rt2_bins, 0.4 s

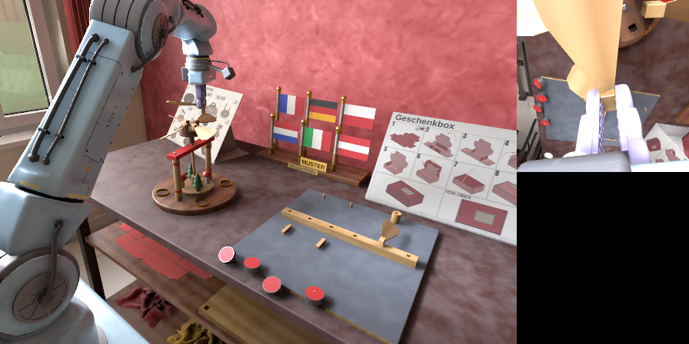R 592 210 311, 0 -1 -100, 90 44 0, 11. Base. Camera -8 -452 500, 73 55 -41, 61 -79 3

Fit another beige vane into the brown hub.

0 118 177 115 129 128 184 255 128 128 128
